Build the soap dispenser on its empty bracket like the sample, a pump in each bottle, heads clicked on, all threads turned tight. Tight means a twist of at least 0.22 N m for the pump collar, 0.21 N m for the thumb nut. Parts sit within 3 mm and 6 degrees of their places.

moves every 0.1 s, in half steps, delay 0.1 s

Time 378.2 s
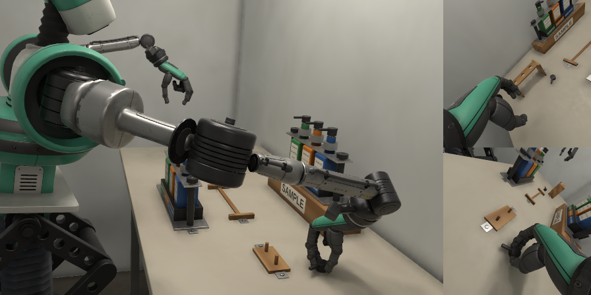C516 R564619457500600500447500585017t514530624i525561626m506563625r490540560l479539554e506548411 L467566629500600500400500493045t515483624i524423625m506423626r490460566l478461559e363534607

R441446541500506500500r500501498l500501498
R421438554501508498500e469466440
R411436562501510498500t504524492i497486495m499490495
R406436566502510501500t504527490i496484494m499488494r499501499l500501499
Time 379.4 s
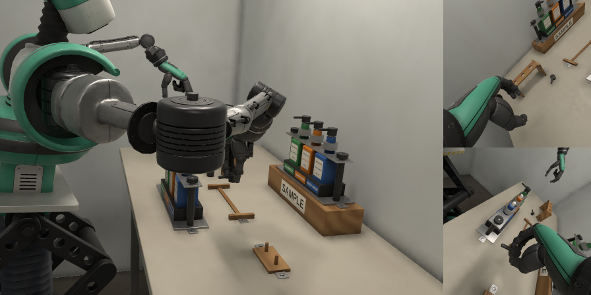C516 R512583493501600500462500592016t515530624i524561626m506562625r490543556l478542550e496536393 L467566629500600500400500493045t515483624i524423625m506423626r490460566l478461559e363534607

R404450567502510501500e526478538
R408456563502508501500e530478547
R420464556502508501500t503521493i498486495e528478549
R441482541e521484537
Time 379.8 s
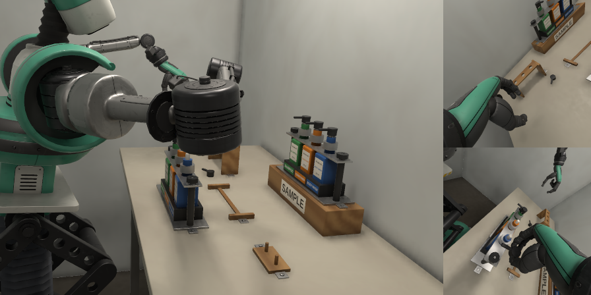C516 R492572507501600500468500595017t515530624i524562627m505563625r490543556l478542550e501531401 L467566629500600500400500493045t515483624i524423625m506423626r490460566l478461559e363534607

R465494525502506501500e511488524
R485500509
R494500501
hold
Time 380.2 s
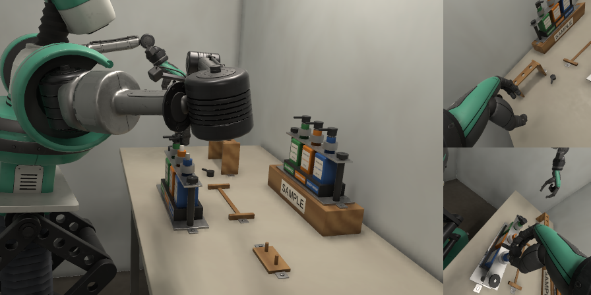C516 R483570513500600500472500596016t515530624i525560626m505563625r490543556l478542550e504529407 L467566629500600500400500493045t515483624i524423625m506423626r490460566l478461559e363534607

hold
hold
hold
hold
R500508500502506501500
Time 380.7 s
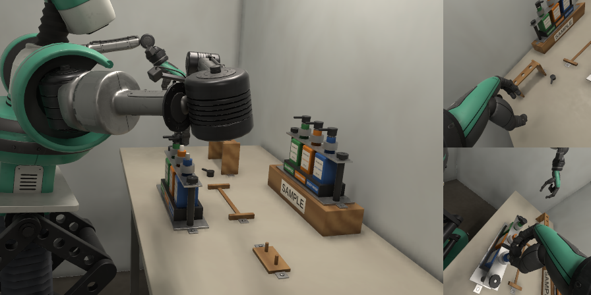C516 R483570513500600500472500596016t515530624i525560626m505563625r490543556l478542550e504529407 L467566629500600500400500493045t515483624i524423625m506423626r490460566l478461559e363534607

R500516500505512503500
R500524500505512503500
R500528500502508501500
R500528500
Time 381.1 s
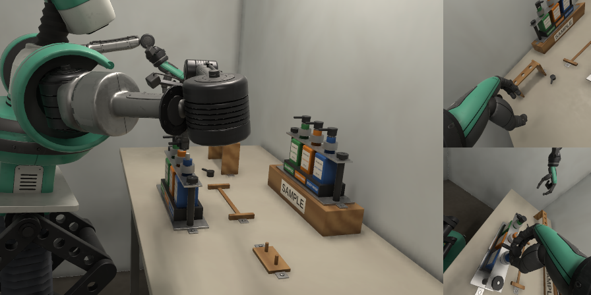C516 R483574513499600503479497598016t515530624i525560626m505563625r490543556l478542550e503530406 L467566629500600500400500493045t515483624i524423625m506423626r490460566l478461559e363534607

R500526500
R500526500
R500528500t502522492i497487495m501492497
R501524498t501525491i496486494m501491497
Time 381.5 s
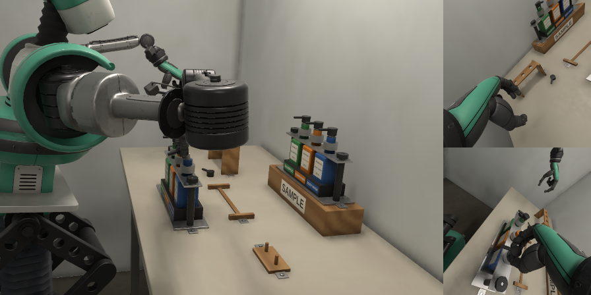C516 R483579513499600503479496598014t517531624i525559626m506562624r490543556l478542550e504533406 L467566629501600500400501493045t515483624i524423625m506423626r490460566l478461559e363534607

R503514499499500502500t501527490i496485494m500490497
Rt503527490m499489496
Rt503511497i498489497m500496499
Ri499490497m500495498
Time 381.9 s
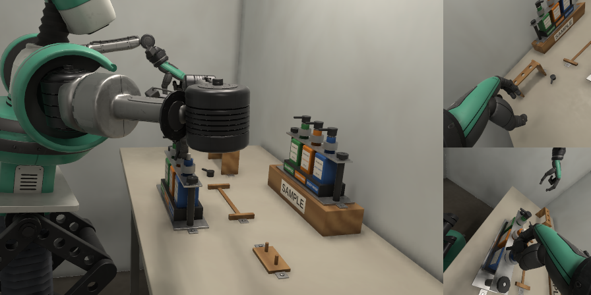C516 R483581514498600503479497598000t515546620i522554624m506556623r490543556l478542550e504533406 L467566629500600500400500493045t515483624i524423625m506423626r490460566l478461559e363534607

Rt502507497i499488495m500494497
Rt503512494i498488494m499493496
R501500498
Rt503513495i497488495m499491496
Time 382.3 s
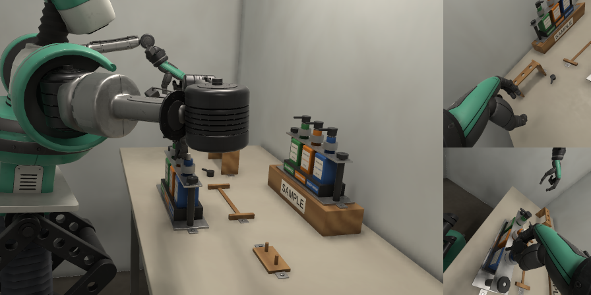C516 R483581514498600503479497598000t514545620i522552623m506555622r490543556l478542550e504533406 L467566629500600500400500493045t515483624i524423625m506423626r490460566l478461559e363534607

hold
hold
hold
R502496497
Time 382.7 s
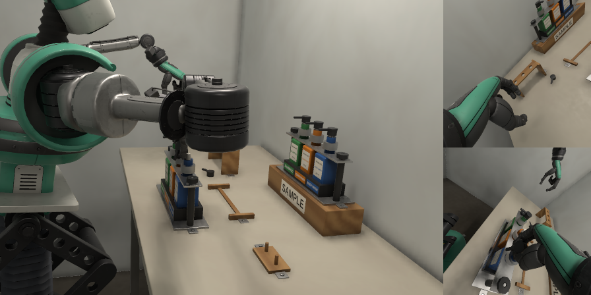C516 R483581514498600503479497598000t514545620i523552624m506555622r490543556l478542550e504533406 L467566629500600500400500493045t515483624i524423625m506423626r490460566l478461559e363534607

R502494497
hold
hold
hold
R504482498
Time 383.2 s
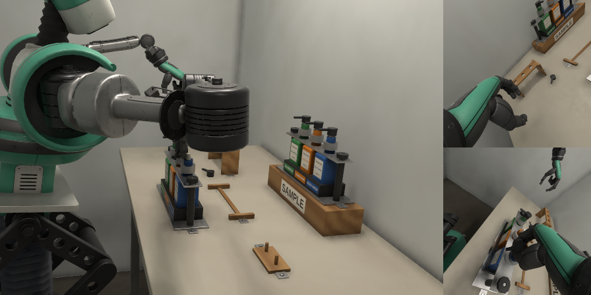C516 R483581513498600503479497598000t514545620i523552624m506555623r490543556l478542550e504533406 L467566629500600500400500493045t515483624i524423625m506423626r490460566l478461559e363534607

R504468498
R501462498
R501466498
R500478500t502506499i498490497m500499500
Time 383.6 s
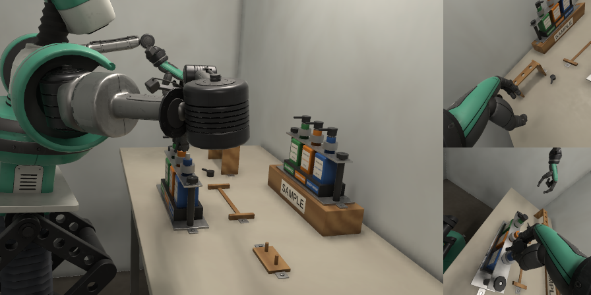C516 R483575513498600503479497598000t514544621i523552624m506552621r490543556l478542550e503532405 L467566629500600500400500493045t515483624i524423625m506423626r490460566l478461559e363534607

Rt502500501i499494498m500502501
hold
Ri498494498m500502501
Rt502506498m500500501
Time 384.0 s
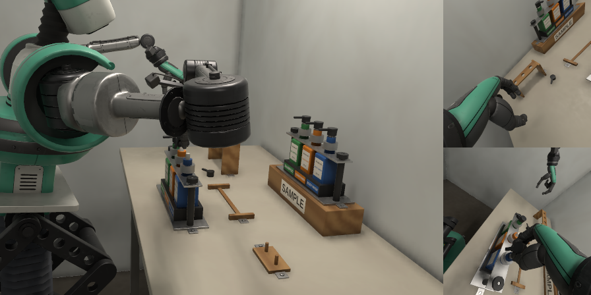C516 R483574513498600503479497598000t515540623i524551624m506553622r490543556l478542550e504531406 L467566629500600500400500493045t515483624i524423625m506423626r490460566l478461559e363534607

hold
hold
R500488500
R502478497499500502500e498486496
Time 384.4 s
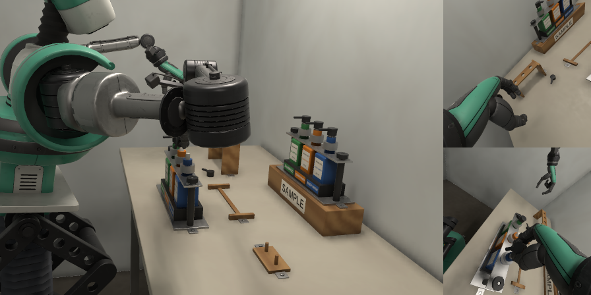C516 R483573513498600503479497598000t515541622i523552624m506553623r490543556l478542550e504531406 L467566629500600500400500493045t515483624i524423625m506423626r490460566l478461559e363534607

R516484486496500507500
R530500474493500512500t500505499i499493498
R549522460489500517500
R562540447487500520500
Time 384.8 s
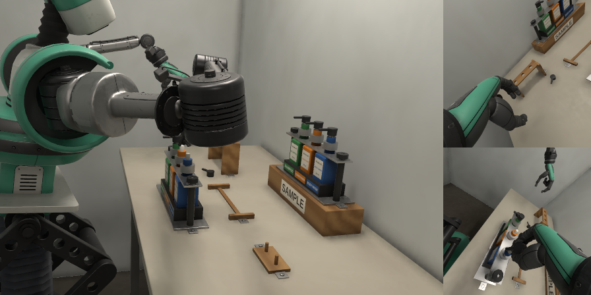C516 R487572510492600499479499598000t514540623i524552625m506553623r490543556l478542550e502530404 L467566629500600500400500493045t515483624i524423625m506423626r490460566l478461559e363534607

R566556440486500522500
R566566440484500521500t502510497i498492497m500498499
R565574442486500519500t503513496i497491496m500497498
R562580447487500518500t503515494i497489495m500496497
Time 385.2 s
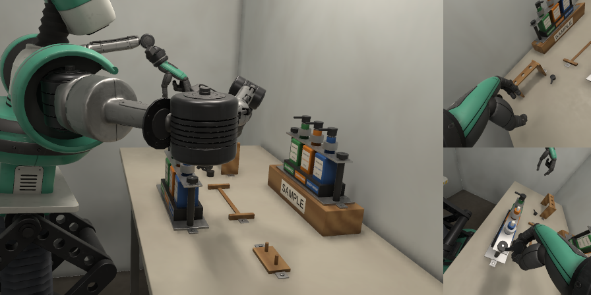C516 R501584497477597489479506598000t514540623i524552625m506552623r490543556l478542550e499536398 L467566629500600500400500493045t515483624i524423625m506423626r490460566l478461559e363534607

R557588451487500518500t504517493i497488494m500496497e505516508
R548594457488500516500t504518492i497487494m500495498
R537590467491500514500t504518492i496487494
R524582477494500510500t503517493m499495498
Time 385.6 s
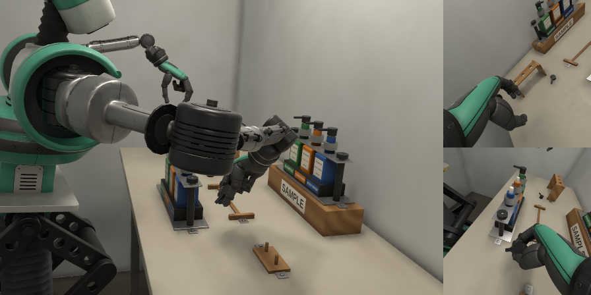C516 R512603487464592482478511597000t514543622i524549623m506551622r490543556l478542550e500540399 L467566629501600500400501493045t515483624i524423625m506423626r490460566l478461559e363534607

R512560489i497488495
R505538496497500501500
R501518498t504514494i498489495m500496498
Rt502507498i497493497m500499500
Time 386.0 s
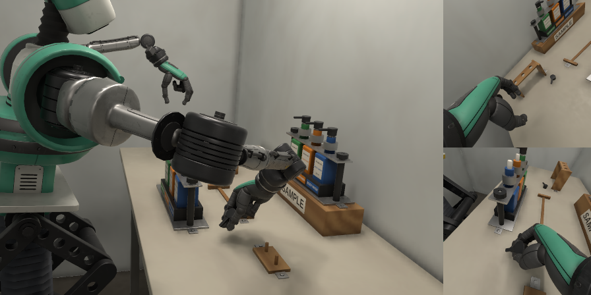C516 R514614484461590479478513597000t514543622i524549624m505551622r490543556l478542550e501545403 L467566629500600500400500493045t515483624i524423625m506423626r490460566l478461559e363534607

Rt502503500i497494498m500501501
Ri498494498
Rt503506499
Rt502507498
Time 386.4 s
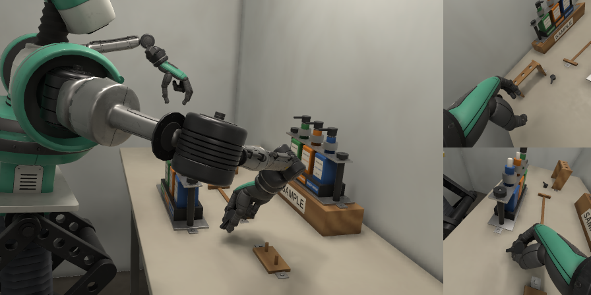C516 R514614484461590479478513597000t514541623i523549624m505552623r490543556l478542550e501545402 L467566629500600500400500493045t515483624i524423625m506423626r490460566l478461559e363534607

Rm500499500
hold
R500500500
hold
R500502500
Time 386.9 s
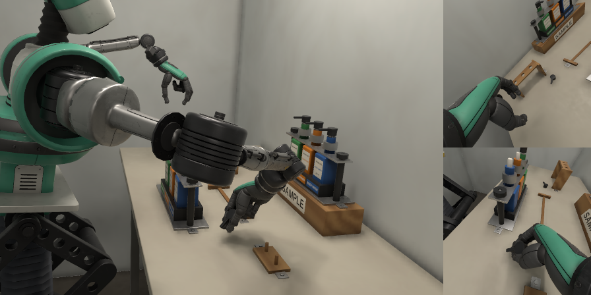C516 R514614484461590479478513597000t514541623i523549624m505551623r490543556l478542550e501545402 L467566629500600500400500493045t515483624i524423625m506423626r490460566l478461559e363534607

R500510500t502507498
R499520502
R497526501
R500524500t502505498i499495498
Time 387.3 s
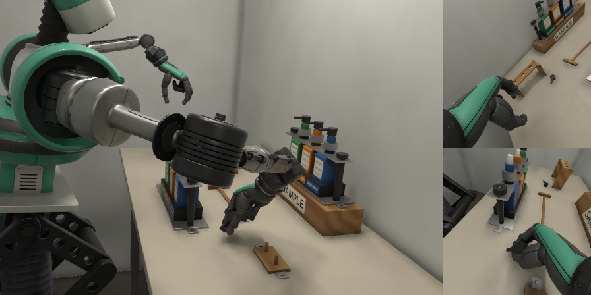C516 R514617485461590479478513597000t514541623i523550624m505551623r490543556l478542550e502546403 L467566629500600500400500493045t515483624i524423625m506423626r490460566l478461559e363534607

R500514500t501502500i500498500
Rt500499500i500501500m500501500
Rt500499500i500501500m500502500
Rt500498500i500502500m500503501
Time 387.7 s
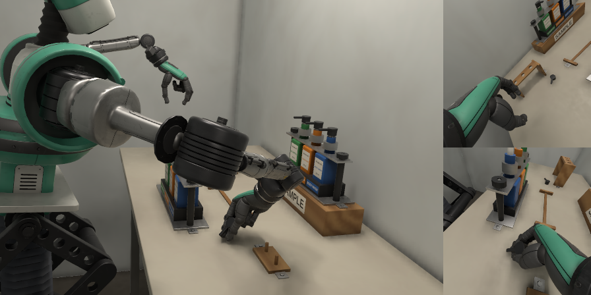C516 R514620485461590479478513597000t514540623i523550625m505551623r490543556l478542550e502547404 L467566629500600500400500493045t515483624i524423625m506423626r490460566l478461559e363534607

Rt500497500i500503500m500504501
Rt500496500i500504500m500505501
Rt500498500m500506501
Rm500505501
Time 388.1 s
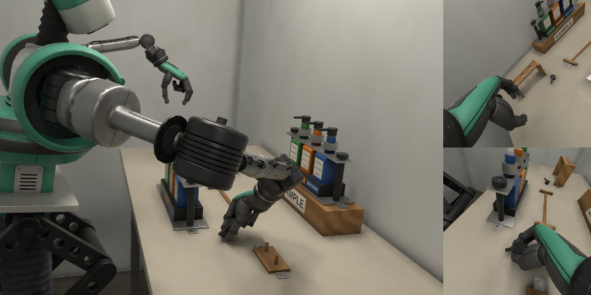C516 R514620485461590479478513597001t514538623i523553624m505554623r490543556l478542550e502547404 L467566629500600500400500493045t515483624i524423625m506423626r490460566l478461559e363534607

Rm500504501
Rt500498500i500503500m500506501r500499501l500500501
Rt501496500i500506500m500508502r500498503l501497503
Rt501496501i500506501m501509503r500497505l500499504
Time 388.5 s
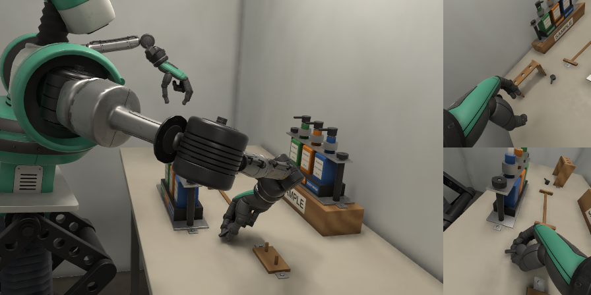C516 R514620485461590479478513597005t514536623i523555625m505557623r490543556l478542551e502547404 L467566629500600500400500493045t515483624i524423625m506423626r490460566l478461559e363534607

Rt501497501m501509504r500498506l501498504
Rt501496501i500504501m501511504l501500505
hold
Rm501511504r500500502l500500503
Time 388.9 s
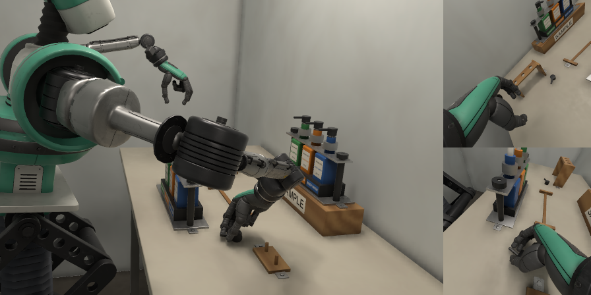C516 R514619485461590479478513597016t515531624i523562626m506562624r490540563l479539557e502547404 L467566629500600500400500493045t515483624i524423625m506423626r490460566l478461559e363534607

Rr500500502
Rt500498500i500502500m501512504r500500502l500500502
Rr500500502
Rm500512504
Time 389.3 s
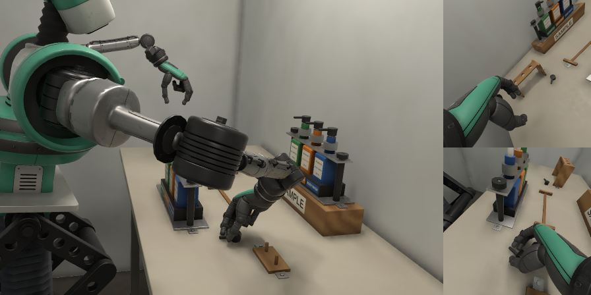C516 R514619485461590480478513597019t515530624i523564626m507564624r490540565l478539559e502547404 L467566629500600500400500493045t515483624i524423625m506423626r490460566l478461559e363534607

Rm500512503
Rt500498500i500502500m500514503
hold
hold
Rm499512503
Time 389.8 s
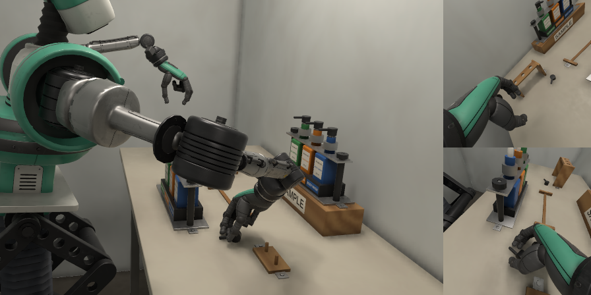C516 R514619485461590480478512597026t515527624i523567626m507569625r490540566l479539560e502547403 L467566629500600500400500493045t515483624i524423625m506423626r490460566l478461559e363534607

Rt500498500i500502500m499513503
hold
Rt500497500i500502500m499514503
Rt500497500i500502500m499514503
Rm499514503
hold
Rt500498500i500503500m500515503
Rm500515503
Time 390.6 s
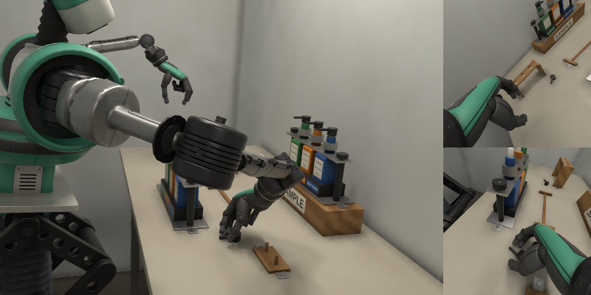C516 R514619485461590480478512597033t515523624i523571626m506572625r490540566l479539560e502547403 L467566629501600500400501493045t515483624i524423625m506423626r490460566l478461559e363534607

Rm500515503
hold
Rt500498500i500502500m499516503
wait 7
R497496501e503492502
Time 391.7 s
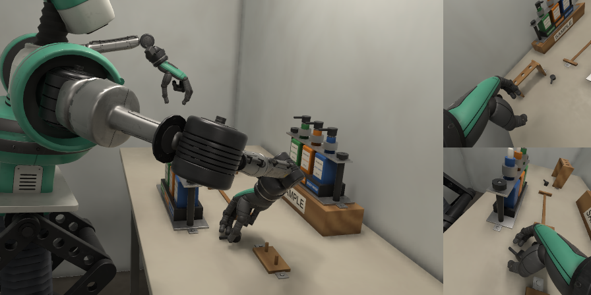C516 R514619485461590480478512597040t514520624i523575626m506576625r490540566l479539560e502547403 L467566629501600500400501493045t515483624i524423625m506423626r490460566l478461559e363534607

R497480501
R500470500
R502466501m501492499
R498478499m501487498
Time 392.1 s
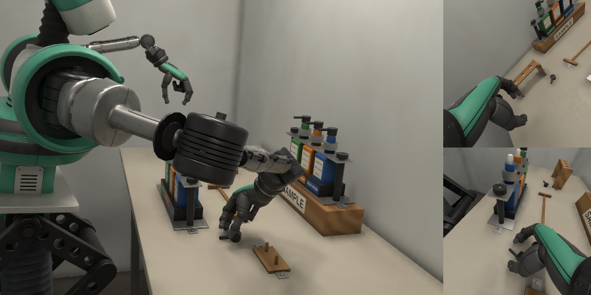C516 R514615485461590479478513597047t514520624i523575626m505589628r490540566l479539560e502545403 L467566629500600500400500493045t515483624i524423625m506423626r490460566l478461559e363534607

R498492499m501488498
Rm500493498
hold
hold
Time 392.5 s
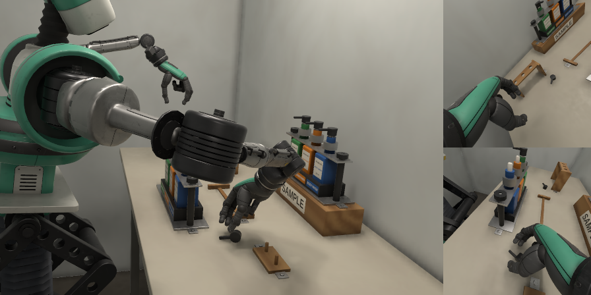C516 R514612485461590479478513597041t514519624i523575626m506576626r490540566l479539560e501544402 L467566629500600500400500493045t515483624i524423625m506423626r490460566l478461559e363534607

Rt501496501i500504501m500496498
Rt500487501i497514501m499483488
Rt500477501i495524500m499471468
Rt500474498i494525497m500475458
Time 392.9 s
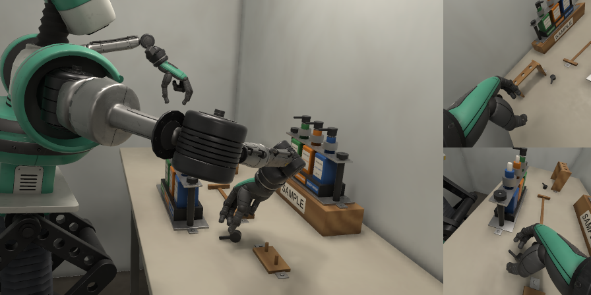C516 R514612485461590479478513597047t515512626i522584627m506563618r490540566l479539560e501544402 L467566629500600500400500493045t515483624i524423625m506423626r490460566l478461559e363534607

Rt500481497i494516496m501487464
Rm501498485
Rm500499494
Rm500500497
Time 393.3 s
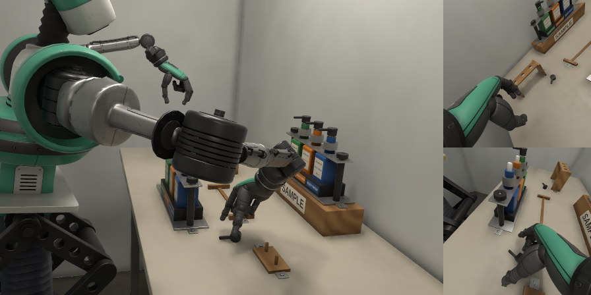C516 R514612485461590479478513597068t515489623i515601625m506544578r490540566l479539560e501544402 L467566629500600500400500493045t515483624i524423625m506423626r490460566l478461559e363534607

hold
hold
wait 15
R498484499501498498500t501506501i500499500
R497466498503494495500t501512501i500493500
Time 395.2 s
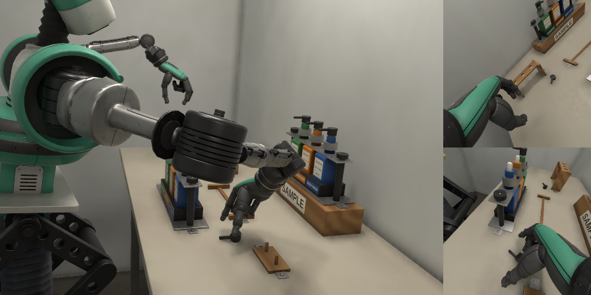C516 R514612485461590479478513597069t514488623i515601625m506544575r490540566l479539560e501544402 L467566629500600500400500493045t515483624i524423625m506423626r490460566l478461559e363534607

R492448495507488488500t500515501i500490500
R485436490509482482500t500513500
R477432483513476475500t500512500i500492499
R470436476516470470500t500513500i500489500
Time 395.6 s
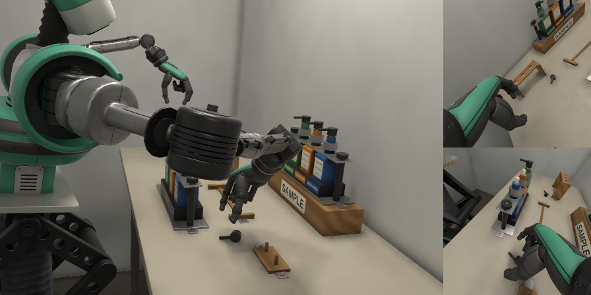C516 R513603484470594481471510595049t515503624i515591626m506544575r490540566l479539560e499541398 L467566629500600500400500493045t515483624i524423625m506423626r490460566l478461559e363534607

R466448471523466467500t500513500i500488500
R465462469526464467500t500505500i500492500
R468476468530462467500t500506499i500493499m500500499r500500499l500500499
R470486469534460469500t500498500i500498500r500500501l501500500
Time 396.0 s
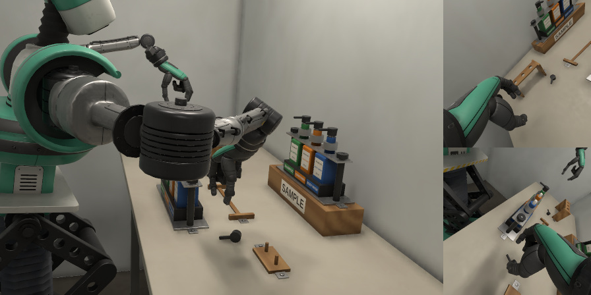C516 R507592478497600492451505587029t515517624i515578625m506544575r490540566l479539560e489538387 L467566629500600500400500493045t515483624i524423625m506423626r490460566l478461559e363534607

R474494470536460473500t500502500i500497500r500500501
R479500470538460474500t501506499i501492499r500500499l500500499
R485510472539460475500t501518497i502481496m500500497r500500497l500500497
R488516474542458479500t500502500i500498500m500500501r500500499l500499500e444506472
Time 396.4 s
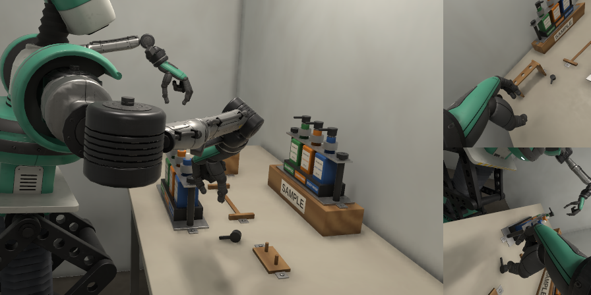C516 R502590473518596521428498570024t515519624i515573625m506543574r490540566l479539560e474537376 L467566629500600500400500493045t515483624i524423625m506423626r490460566l478461559e363534607

R496524476544458483500t499495501i499507501m500500501r500500501l500500501
R505528482545458486500
R512538484545460488500i499505501
R521544492543462492500
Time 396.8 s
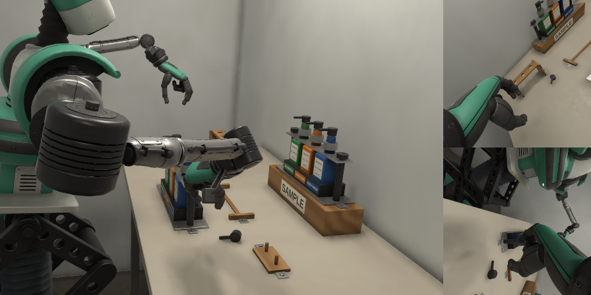C516 R501594470519581556411490544022t515521624i515573625m506543574r490540566l479539559e465538372 L467566629500600500400500493045t515483624i524423625m506423626r490460566l478461559e363534607

R537554502535470494500
R548562514527478495500
R554560522514486497500
R556554528
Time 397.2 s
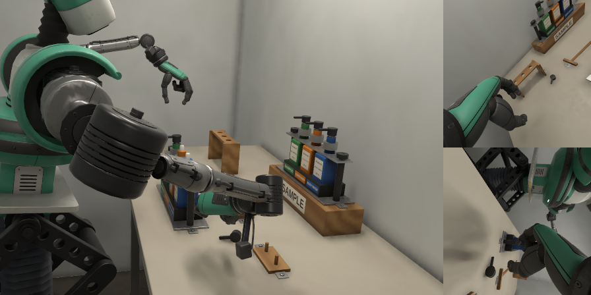C516 R508604470507562578403486520024t515519624i515574626m506543574r490540566l479539559e477540377 L467566629500600500400500493045t515483624i524423625m506423626r490460566l478461559e363534607

R544542528500500500500
R530530524e530518528
R515516514e514518516
R504506505
